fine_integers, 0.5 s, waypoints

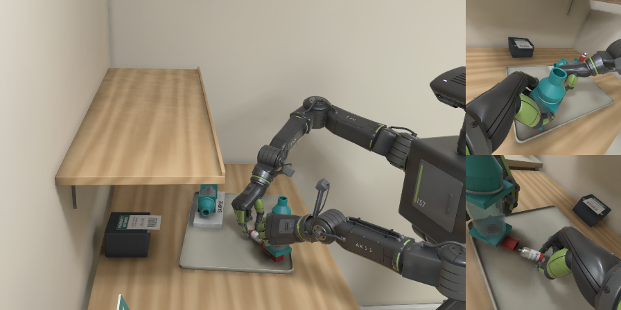R 527 -215 848, -7 25 -96, 96 28 0, 7, tips 15 32 124, 17 62 125, 7 45 63, -10 43 56, -22 42 51. L 497 -101 918, -30 -71 -63, -91 41 -3, 40, tips 15 -18 124, 22 -72 126, 4 -74 125, -12 -70 122, -28 -68 109. Base. Camera 1017 971 1597, -31 -87 -37, -95 32 4
52661,-21494,84793,-17521,-23324,-2365,689,1546,3159,12364,1734,6183,12534,674,4512,6263,-1011,4304,5572,-2194,4208,5064,49726,-10109,91771,12509,-19774,6308,3991,1527,-1774,12434,2180,-7171,12551,429,-7359,12453,-1212,-7019,12165,-2769,-6814,10921,0,0,0

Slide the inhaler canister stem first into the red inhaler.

52648,-20821,84665,-18455,-22529,-2617,0,1872,5459,11469,1967,3812,11557,676,4518,6261,-1016,4365,5539,-2156,4207,5058,49748,-10103,91726,12495,-19771,6337,2540,1790,-6770,10241,1990,-4386,11553,407,-5361,11693,-1098,-6384,12029,-2754,-6820,10918,-6,-17,2
